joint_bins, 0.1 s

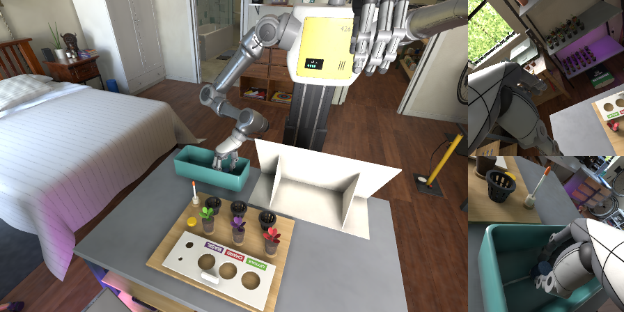R joints 0 43 -42 126 -6 -104 102, 424 -340 45, 0 0 -100, 58 -82 0, 20, tips 16 33 134, 26 69 135, 7 69 136, -11 47 60. L joints 103 35 -62 94 71 -97 78, 674 -35 574, 0 0 -100, -100 0 0, 104, tips 9 10 133, 25 -112 135, 6 -113 135, -11 -113 131. Torso joints 916. Base. Camera 1154 -154 681, -78 -17 -60, -21 98 0

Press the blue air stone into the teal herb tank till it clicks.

127 128 128 127 127 129 128 11 128 128 128 128 128 128 128 128 128 128 128 128 128 128 128 128 128 128 128 255 128 128 128 128 128 128 128 128 128 128 128 128 128 128 128 128
